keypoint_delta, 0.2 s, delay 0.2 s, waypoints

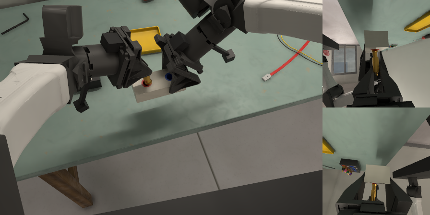R 32 562 369, -68 69 -25, 33 -2 -95, 50. L -25 498 354, 81 39 44, -50 6 86, 15. Camera 668, 2 88 47, 100 -2 0

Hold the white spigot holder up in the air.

R498500497503500489497501508 L500495498498517488489518505
